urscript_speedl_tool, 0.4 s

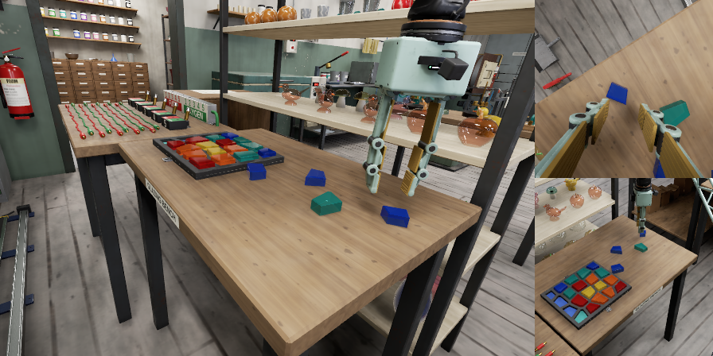R 250 194 493, -1 100 1, -100 -1 5, 56. Camera 1073, 2 38 92, 100 -6 0

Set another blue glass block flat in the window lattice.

speedl(in_tool([0.039, -0.038, 0.014, 0.00, -0.01, -0.06]), a=5)
rq_move(175)
